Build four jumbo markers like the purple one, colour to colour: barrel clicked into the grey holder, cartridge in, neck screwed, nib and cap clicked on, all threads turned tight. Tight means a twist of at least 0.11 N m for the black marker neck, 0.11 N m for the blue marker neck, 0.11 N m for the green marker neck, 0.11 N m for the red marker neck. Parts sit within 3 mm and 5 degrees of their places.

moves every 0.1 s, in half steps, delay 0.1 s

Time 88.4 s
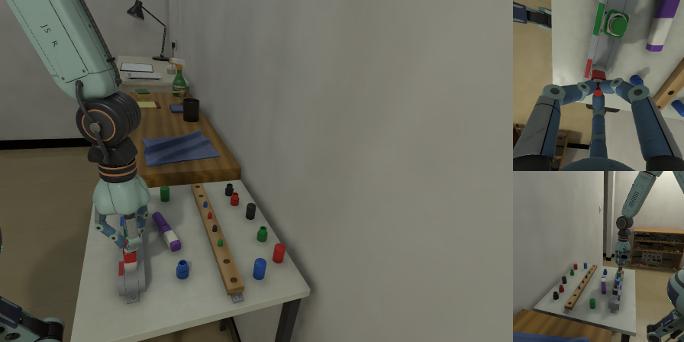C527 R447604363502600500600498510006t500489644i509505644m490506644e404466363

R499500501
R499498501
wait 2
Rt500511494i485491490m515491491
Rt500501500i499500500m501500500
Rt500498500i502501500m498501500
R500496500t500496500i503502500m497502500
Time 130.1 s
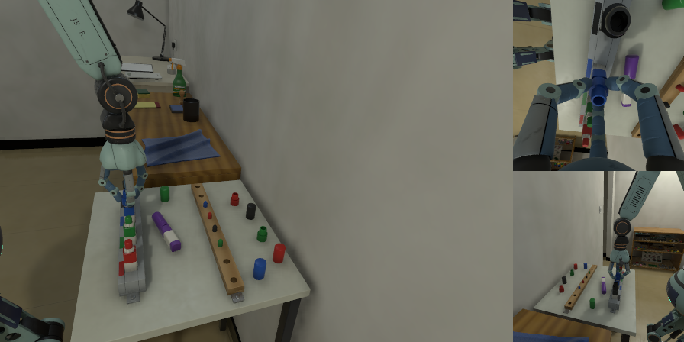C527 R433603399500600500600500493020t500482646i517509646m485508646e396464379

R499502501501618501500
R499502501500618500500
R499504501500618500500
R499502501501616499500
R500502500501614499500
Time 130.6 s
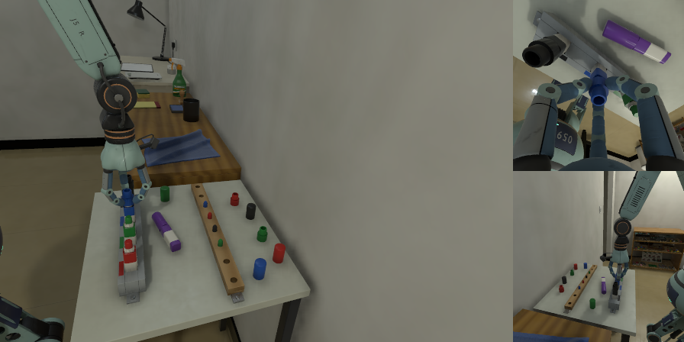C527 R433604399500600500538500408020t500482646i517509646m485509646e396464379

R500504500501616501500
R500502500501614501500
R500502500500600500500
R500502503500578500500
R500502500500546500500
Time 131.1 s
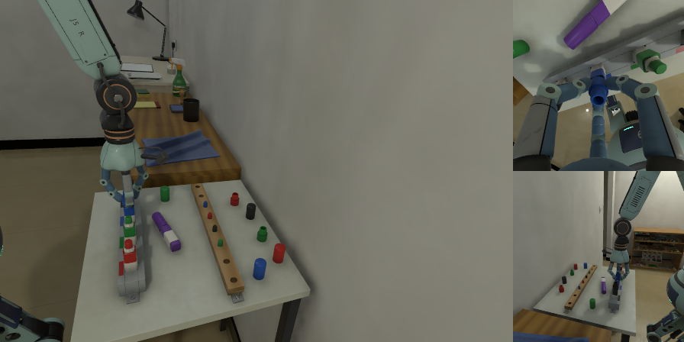C527 R433604399500600500440500420020t500482646i517509646m485508646e396464379

R500502500500516500500
hold
hold
R500502500500494500500t500509496i492494496m507492496
R501502499500484500500t500503499i497498499m503497499
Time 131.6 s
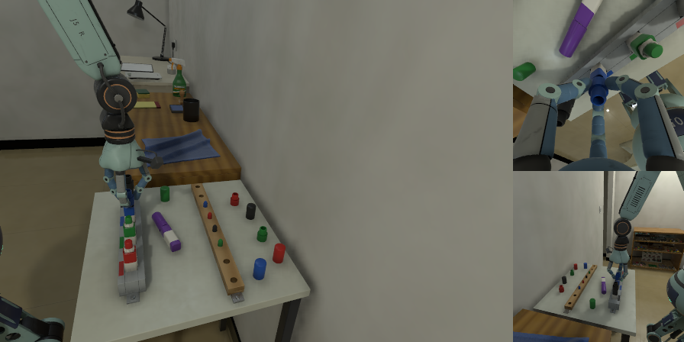C527 R433604400500600500425500434020t500482646i517509646m485508646e396464379

R501502499500462500500t500499500i501500500m499501500
R501502501500436500500t500497500i503501500m498502500
R501502501499410499500t500495500i505502500m497503500
R500502500499392499500
R500500500500386500500t500498500i502501500m498502500
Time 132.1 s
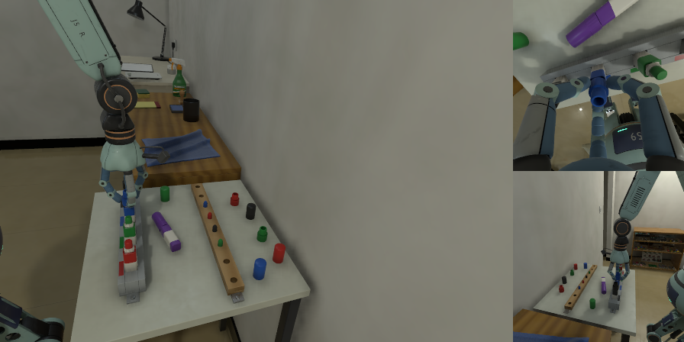C527 R433604400500600500464500407027t500478646i519510646m482509647e396465379

R500500500500384500500m497502500
R500500500499384499500
R500500500497384500500t500499500i500501500
R500500500499386501500
R500500500500388500500
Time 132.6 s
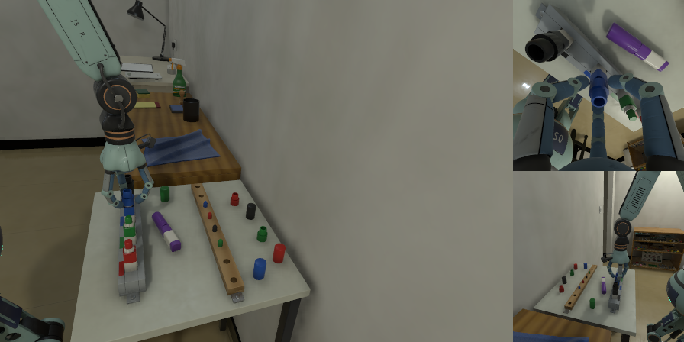C527 R433604399500600500567499425033t500476646i521512646m478512647e397465379

R501500499500386500500
R500500500500384500500
R500500500499386499500
R500500500499384499500
R500500500499384501500
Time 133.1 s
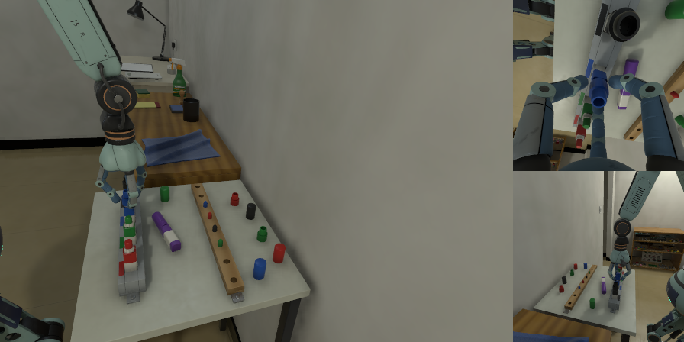C527 R433604399500600500597500523034t500475646i521512646m478512647e396465379

R500500500499386501500
R500500500499386499500
R500500500499384499500
R500500500500384500500
R500500500500388500500
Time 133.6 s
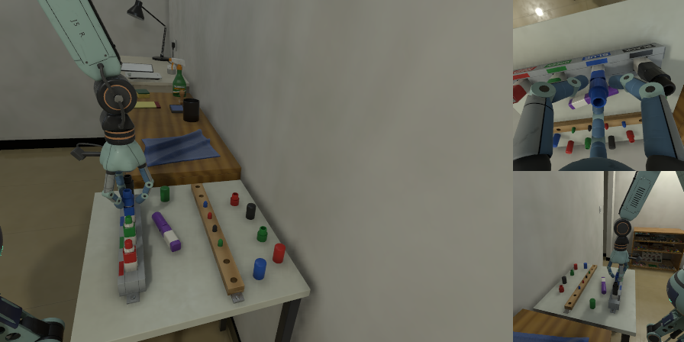C527 R433604399500600500523500597034t500475646i521512646m478512647e397465379

R500500500499402499500
R500500500499422499500
R500500500500456500500
hold
hold
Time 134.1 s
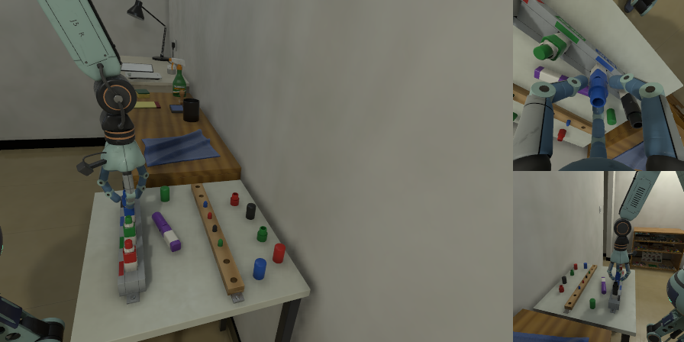C527 R433604399500600500447500585034t500475646i521512646m478512647e397465379

hold
Rt500505500i497498500m505498499
hold
R500500500500502500500t500505500i497498500m505498500
Rt500505500i496498500m504498500
R500500500500502500500t500501500m499500500
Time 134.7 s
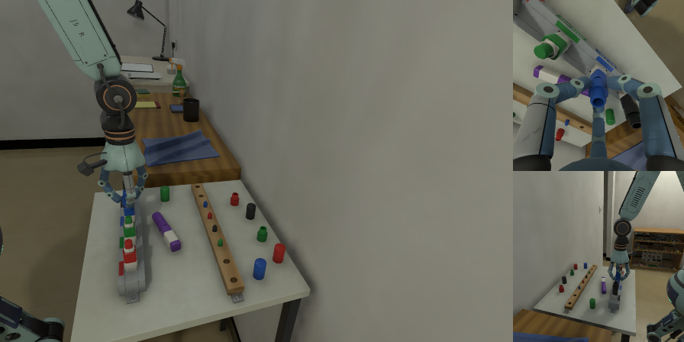C527 R433604399500600500447500585026t500479647i519511646m482511646e397465379

R500500500500508500500t500499500i496498501m499500500
R500500500500532500500t500503499i498499499m503498499
R500500500500560500500t500508497i494496496m509495496
R500502500500586500500i493497496
R500502500501604501500t500508497i492497496m509494496
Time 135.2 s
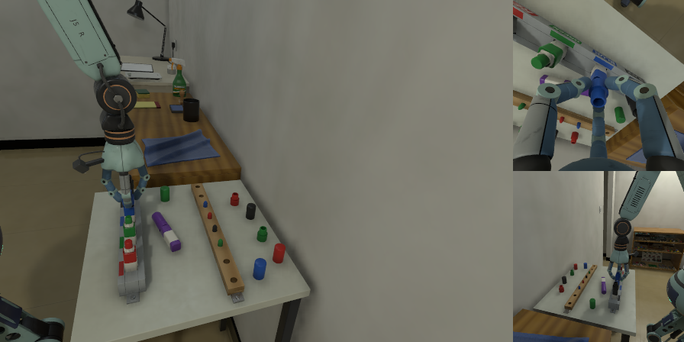C527 R433604399500600500470500595022t500481647i517509646m483510647e396465379

R499500501501614501500t500509497i490496496m509492496
R499500501500618500500t500509496i489496495m510491495
R500500500500616500500t500510495i487495494m512490493
R500500500501616501500t500511495m513490493
R501500501503618500500
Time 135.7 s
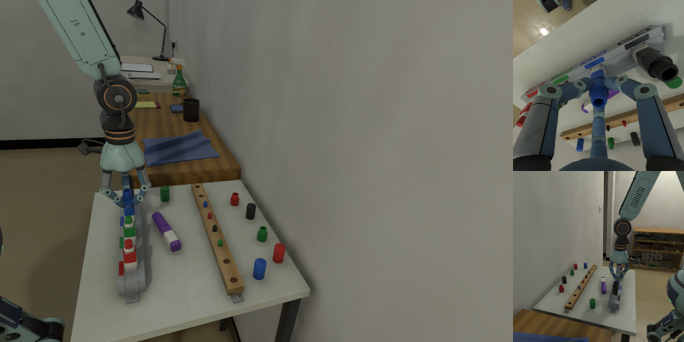C527 R433604399500600500567500574021t500482646i516509646m484510646e397465379

R500500500501618499500
R500500500500618500500m512490493
R500500500501618501500
R500500500503616500500
R500500500503616500500
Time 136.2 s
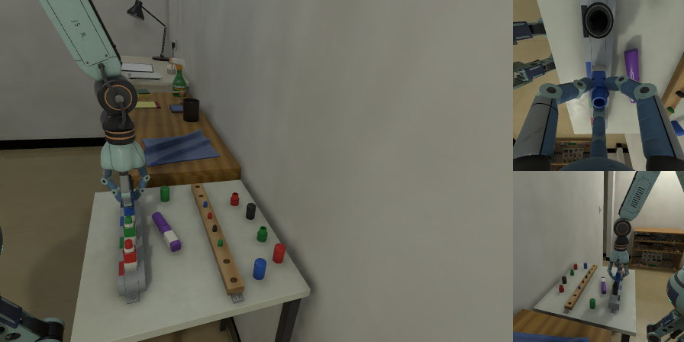C527 R433604400500600500596500472020t500482646i516509646m484510646e397465379

R500500500501616501500
R500500500500616500500
R500500500500616500500
R499500499501618501500i486495493m512489493
R499500499501618501500
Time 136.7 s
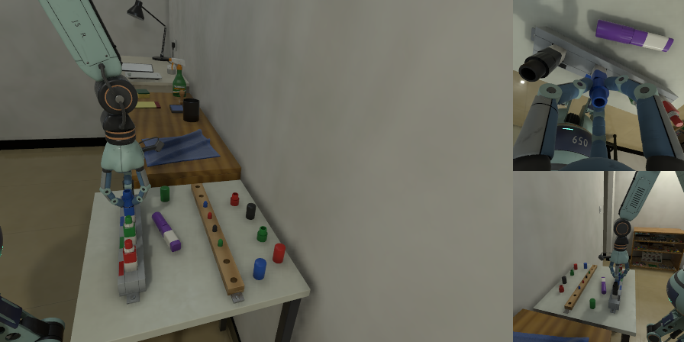C527 R433604400500600500519500402020t500482646i516508646m484510646e397465380

R500500500500614500500
R500500500500598500500
R500500500501580499500
R500500500500544500500
R499500501500514500500t500507497i491498496m508491496
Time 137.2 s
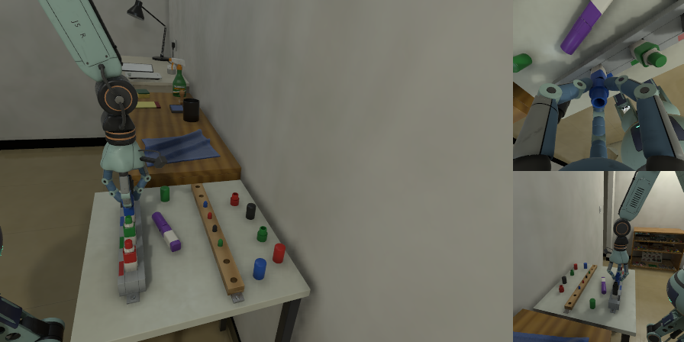C527 R433604399500600500430500429020t500482646i516509646m484510646e397465379

hold
hold
R499500499499494499500t500506497i493498497m506494496
R499500499499484499500t500502499i498499499m502498499
R500500500499460501500t500499500i501500500m499501500
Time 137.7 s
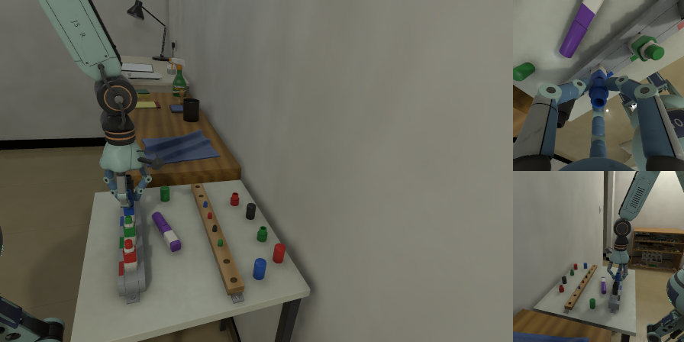C527 R433604399500600500426500432021t500481647i516509646m483509647e397465379

R500500500499436501500t500497500i503501500m498502500
R500502500500412500500t500496500i505502500m496503500
R500500500500392500500t500495500i506503501m496504500
R500500500499388499500i503502501m497503500
R500500500499386499500t500498500m499501500
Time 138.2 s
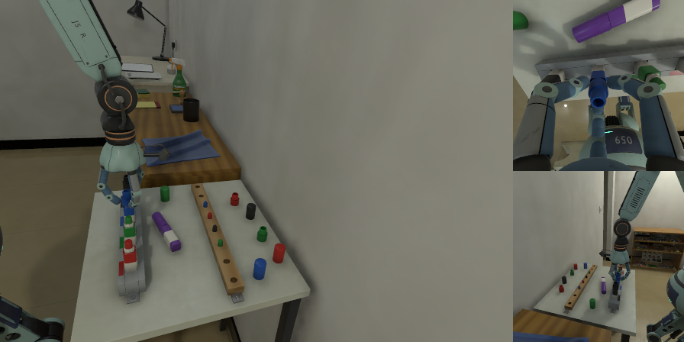C527 R433604399500600500485500401031t500477647i520511646m479511647e397465380

R500500500500386500500
R500500500499384501500
R500500500499384501500
R500500500500386500500
R500500500500386500500
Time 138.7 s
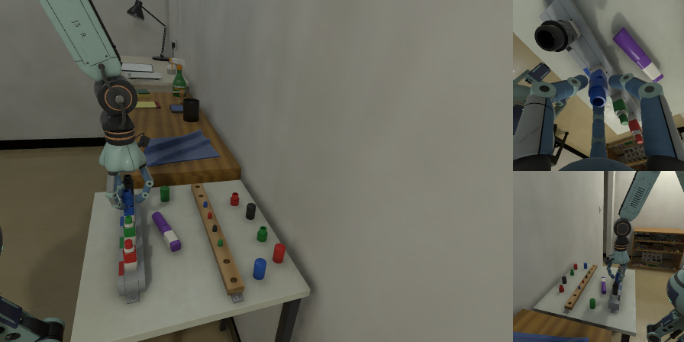C527 R433604399500600499581500441034t500475647i522512647m478513647e397465380

R500500500497386500500
R500500500497386500500
R500500500500386500500
R500500500500386500500
R500500500499386501500
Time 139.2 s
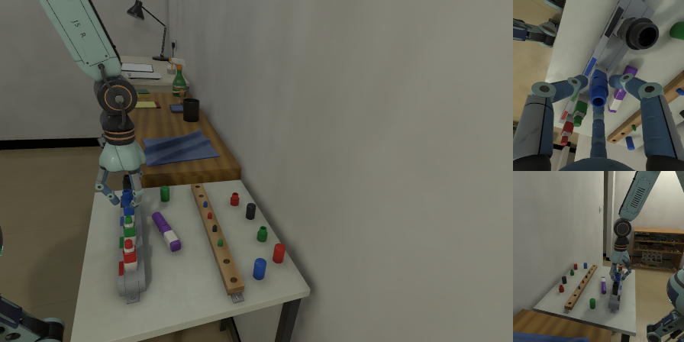C527 R433604399500600500590500544034t500475647i522512647m478513647e397465380

R500500500499384501500
R500500500499384499500
R500500500499386499500
R500500500499390501500
R500500500499402501500
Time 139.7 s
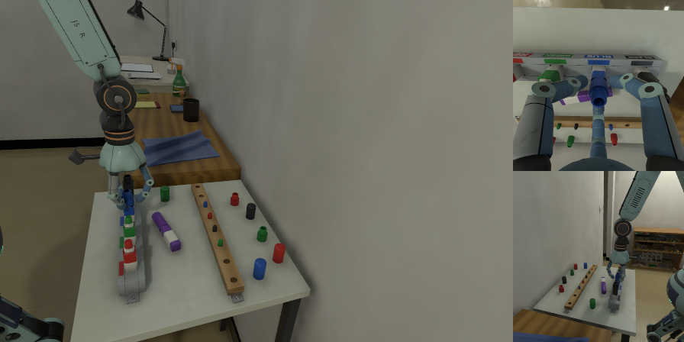C527 R433604399501600500503500600034t500475647i522512647m478513647e397465380

R500500500500422500500
R500500500500456500500
hold
R500500500500498500500
hold
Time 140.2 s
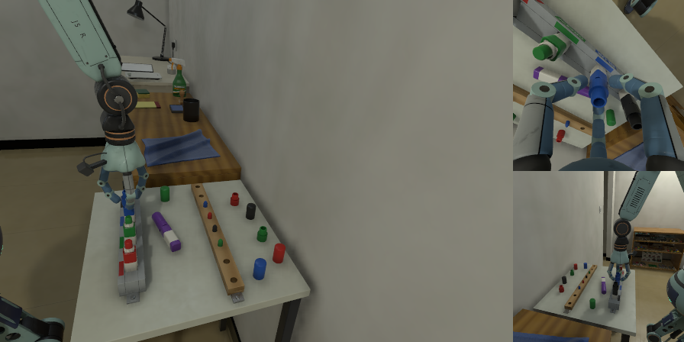C527 R433604399500600500448500585034t500475647i522512647m478513647e397465380

hold
Rt500505500i495497500m504497500
R500500500500502500500
Rt500505500i495497500m504497500
R500500500500502500500t500505500i495497500m505498500
Rt500505500i499500500m505498500
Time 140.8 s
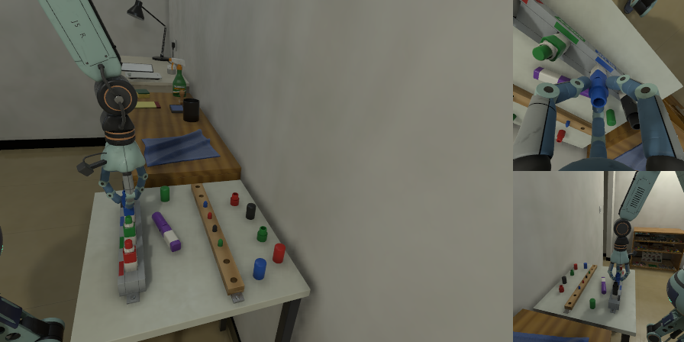C527 R433604399500600500448500586025t500479647i518510647m481510647e397465379

R500500500500506500500t500503499i496498498m504498499
R500500500500532500500t500506496i490495494m508495495
R500502500500560500500t500507496i488493494m510494494
R500502500500586500500
R500500500501606499500i489495495
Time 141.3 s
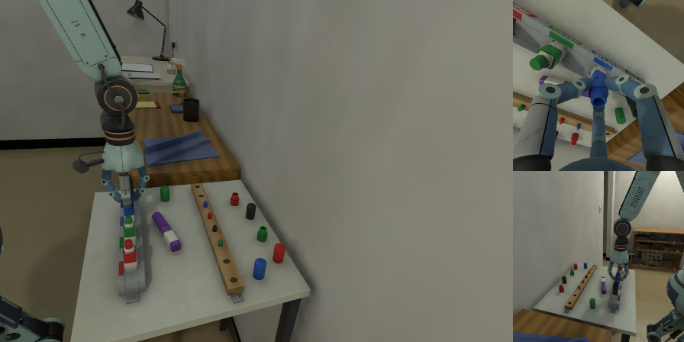C527 R433604399500600500470500596022t500482646i516509646m484510646e397465380

R500500500501614499500t500508497i488495495m510493495
R500500500500616500500t500509496i487494494m511492494
R500500500501616501500t500510495i485493492m512491493
R500500500503616500500i485493493
R500500500501614499500
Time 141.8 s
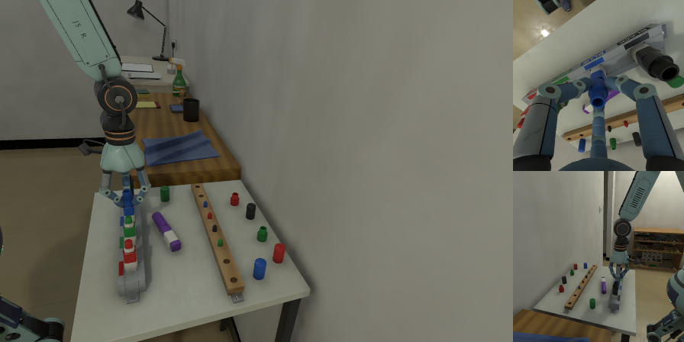C527 R433604399500600499570500572021t500482646i516509646m484510646e397465380

R500500500500616500500t500510496i486493493
R500500500501616501500
R501500499503618500500
R500500500501614499500
R500500500500618500500
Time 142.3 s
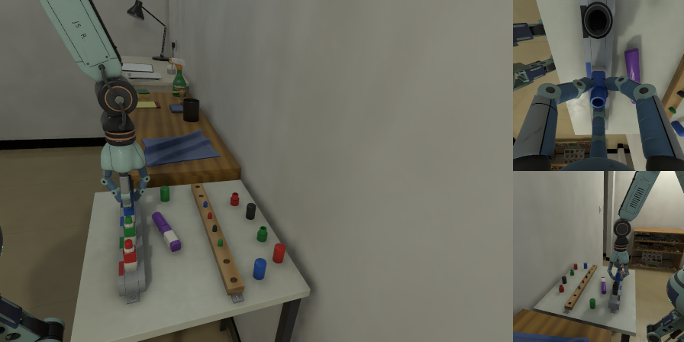C527 R433604399500600500596500472021t500482646i516509646m484510646e397465380

R500500500500616500500
R500500500500616500500
R500500500501616499500
R500500500501614499500
R500500500500616500500
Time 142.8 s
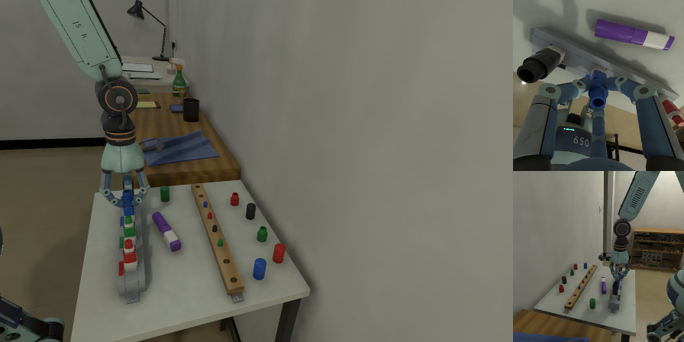C527 R433605399500600500518500402021t500482646i516509646m484510646e397465380

R500500500500614500500m512490493
R500500500501600499500
R500500500501578499500
R500500500500546500500
Rt500507497i491496496m508493496
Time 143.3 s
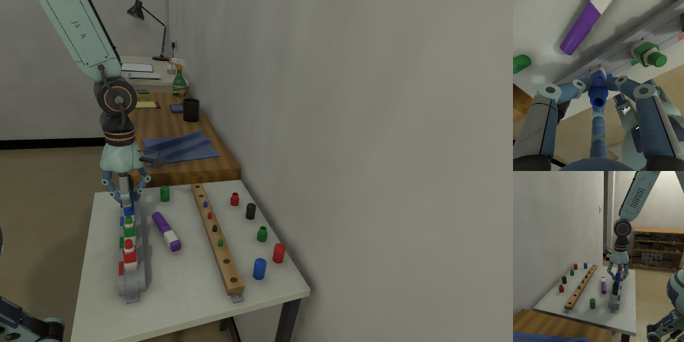C527 R433605399501600500429500429021t500482646i516509646m484509646e397465380

hold
hold
R500500500501494501500t500504499i495497498m504496498
R499500501501484501500t500501500i500499500m501500500
R499500501500462500500t500498500i502501500m498501500
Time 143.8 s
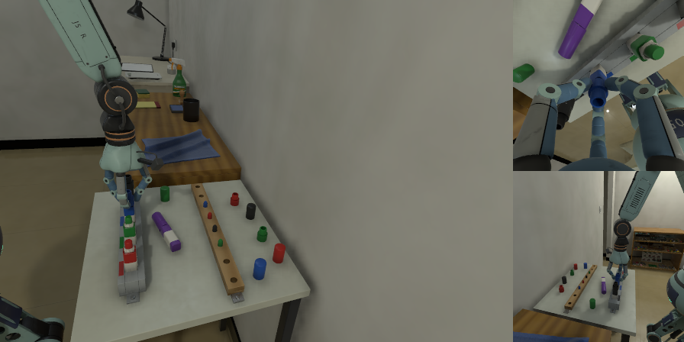C527 R433605399500600500426500433021t500481646i516509647m483509646e397465380

R500500500500436500500t500496500i504502500m497502500
R500500500500412500500t500496499m496502499
R500500500500394500500m497502500
R500500500500388500500t500498500i502501500
R500500500499386499500
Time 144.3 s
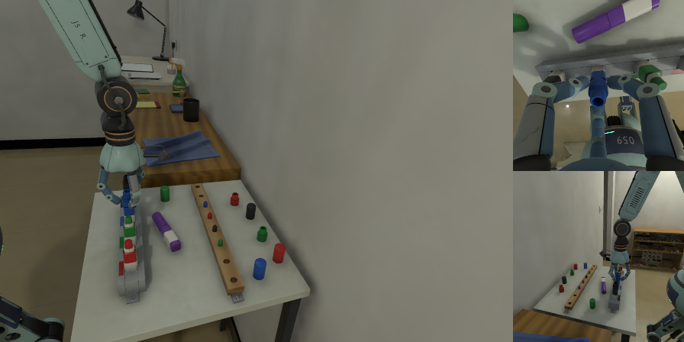C527 R433604400500600500483500402030t500477646i520512647m479511646e397465380

R500500500499388499500i502501500
R500500500500388500500m500501500
R500500500500386500500
R500500500500388500500
R500500500500386500500
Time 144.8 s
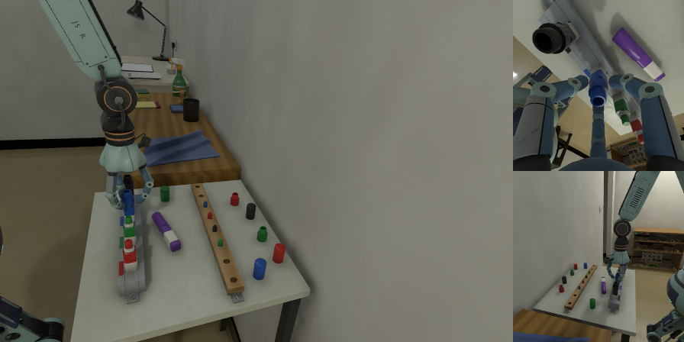C527 R433604399500600500578500438033t500476647i522513647m479512647e397465380

R500500500499386499500
R500500500499388499500
R500500500500390500500
R500500500500390500500
R500500500499388499500
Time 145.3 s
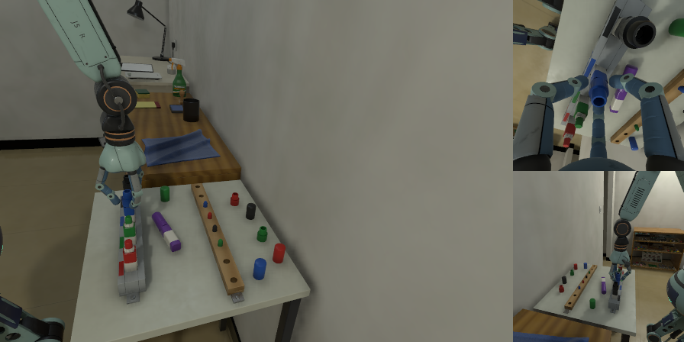C527 R433604400500600501592500540034t500476647i522513647m479512647e397465379

R500500500499388499500
R500500500497386500500
R500500500499386501500
R500500500500388500500
R500500500500388500500
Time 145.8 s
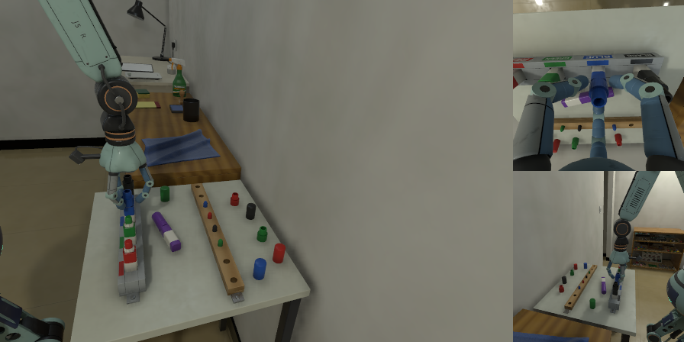C527 R433604400499600500509500600034t500476647i522513647m479513647e397465380

R500500500499386499500
R500502500499386499500
R500500500499390499500
R500500500499404499500
R500500500500424500500
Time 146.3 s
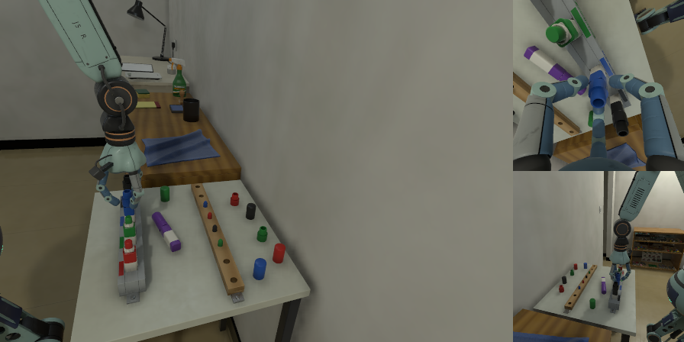C527 R433605399500600500417500556034t500476647i522513647m479513647e397465380

R500500500500456500500
hold
hold
Rt500505500i495497500m504497500
R500500500500502500500
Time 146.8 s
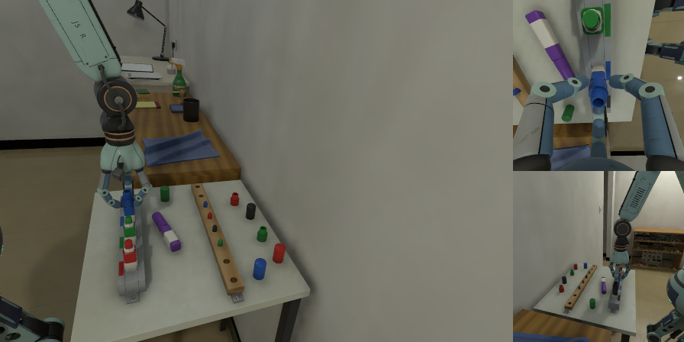C527 R433605399500600500403500522034t500476647i522513647m479512647e397465380

Rt500505500i495497500m504497500
R500500500500502500500t500505500i495497500m504498500
Rt500500499i495497500m501500500
R500500500500508500500t500504498i494497497m505497497
R500500500500530500500t500512494i486491491m515492492
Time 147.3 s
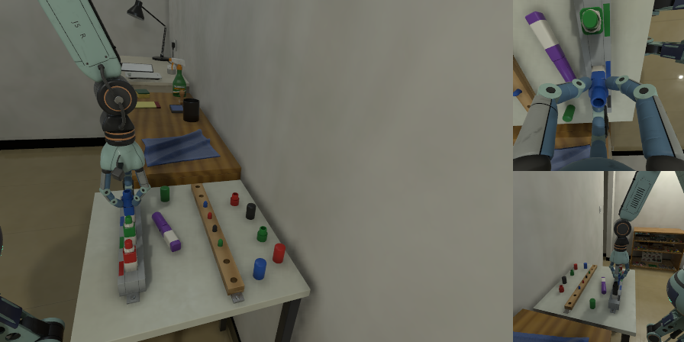C527 R433604399500600500403500524024t500480647i517510648m482510647e397465380

R500500500500556500500t500515493i483490489m518490490
R500500500500584500500
R500500500501604501500t500513494m515489491
R500500500503612500500t500515493i481491489m517487489
R500500500501612499500t500517492i479490488m519486488
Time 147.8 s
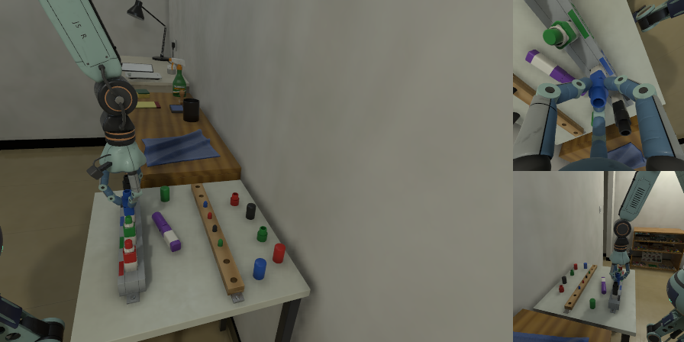C527 R433605399500600500434500575020t500482646i516508646m484510646e397465380

R500500500500610500500t500519491i476489486m521485486
R500500500500610500500
R500500500500612500500
R500500500503612500500
R500500500503614500500
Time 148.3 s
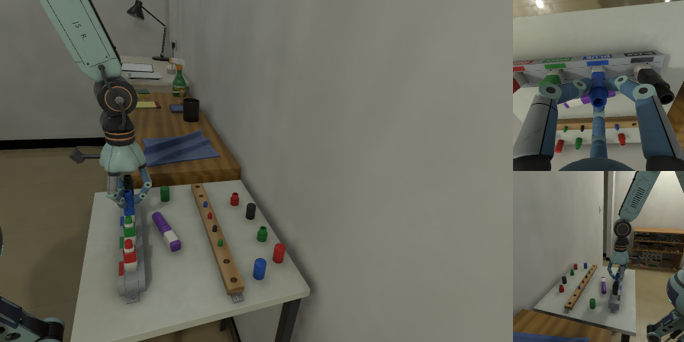C527 R433605399500600499533501594020t500482646i515508646m484510646e397465380

R501500499500612500500
R501500499500610500500
R500500500500612500500
R500500500501612499500
R500500500501610499500i477489485m521484485
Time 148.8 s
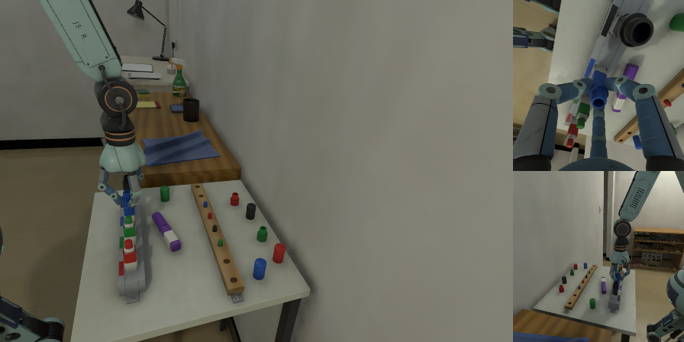C527 R433605400500600499599500515020t500482646i515508646m484510646e397465380

R499500499501610501500
R499500499501606501500
R500500500500572500500
R499500499500538500500
R499500499500538500500t500516492i480490488m518486488
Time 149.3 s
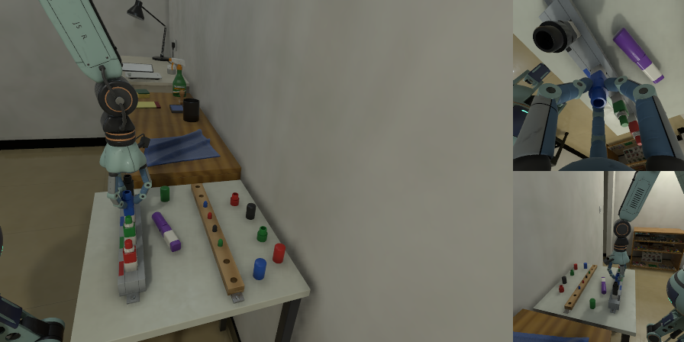C527 R433605400500600500571500430020t500482646i515509646m484509646e397465380

R499500499500552500500t500513493i483492490m516488490
R499500499500556500500t500515492i481490489m518487489
R499500499500558500500t500517491i478489487m521486487
R499500501500560500500t500518491i477488486m522485486
R499500501500560500500
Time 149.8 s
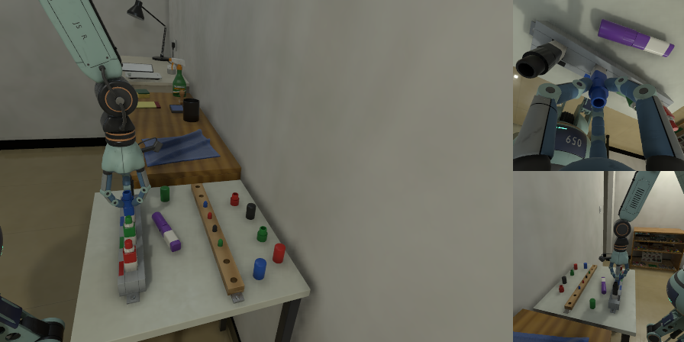C527 R433605399500600499532499405020t500482646i515509646m484508646e397465380

R499500499501560499500
R499500499501558499500
R500500500500558500500i475492485m519483486
R500500500501556501500t500518490m517482486
R500500500501544501500i473494485
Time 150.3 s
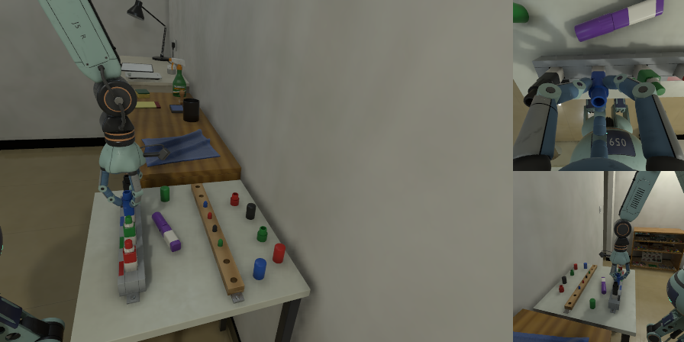C527 R433605399501600499476500403019t500482646i517505646m487511645e397465380

R499500499500530500500m516480487
R497500500500522500500
R500500500500496500500t500518491i472496485
Rm515479487
hold
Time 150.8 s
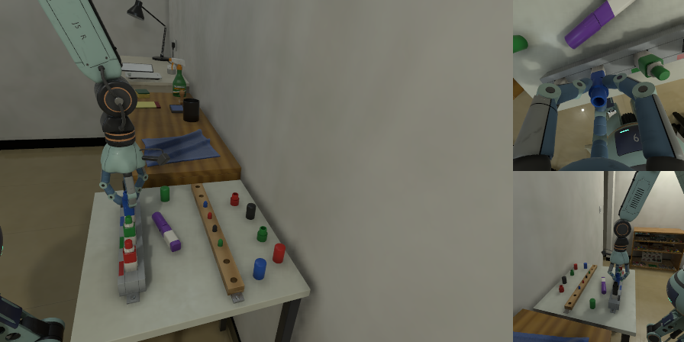C527 R433605399500600500455500411019t500482646i517505646m487511645e397465380

Ri472497485m515478486
R500500500500502500500
Rt500515493i477495488m514483489
Rt500506498i491499497m505493497
R499500499500500500500t500499500i501500500m499500500
Rt500497500i502502500m497501500
R500496500500502500500t500496500i503503500m496502500
R500484500t500493500i506507500m492503501
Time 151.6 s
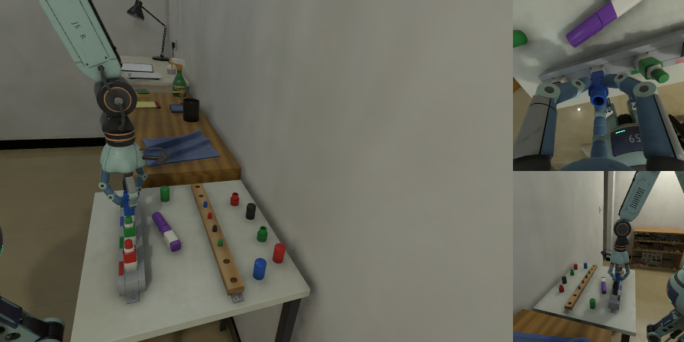C527 R433605399500600500457500410024t500480646i519506646m485512646e397465380

R500470500500496500500i505507500m493502501
R506446500500474500500i503505500
R514426500500450500500
R542428502497432500500
R575446503497420500500m499500500
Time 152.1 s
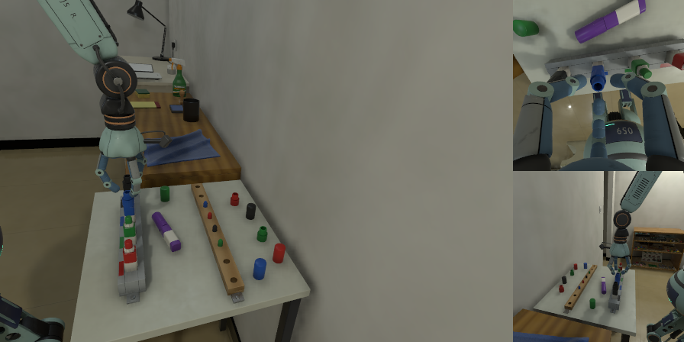C527 R434593399500600501475501403038t500473646i524513646m478514647e389460375

R599484506499416501500
R608520506500416500500
R612538505500414500500
R612542505499416499500
R612542505499414499500
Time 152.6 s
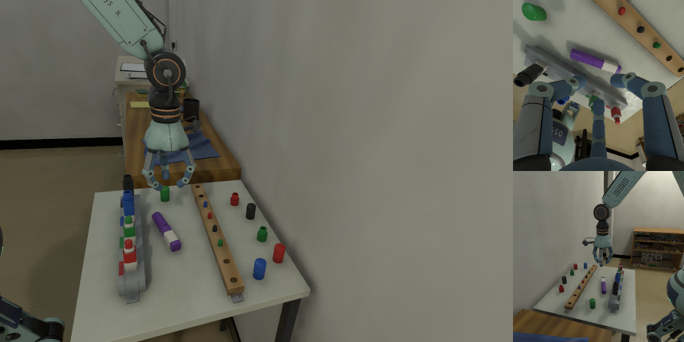C527 R460591401499600500551501414039t500473646i524513646m477514647e402468377

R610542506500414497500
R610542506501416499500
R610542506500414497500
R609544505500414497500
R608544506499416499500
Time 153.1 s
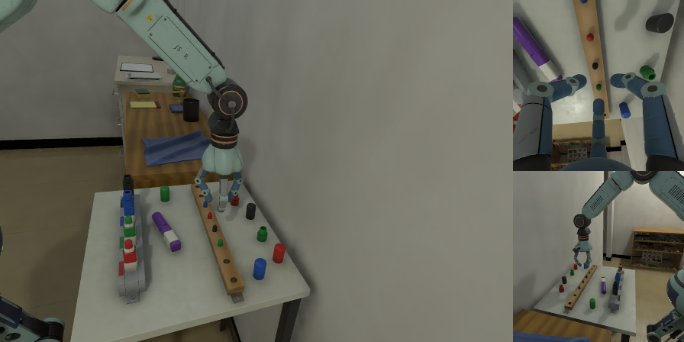C527 R491602402499600500598501478039t500473646i524513646m477514647e424488381

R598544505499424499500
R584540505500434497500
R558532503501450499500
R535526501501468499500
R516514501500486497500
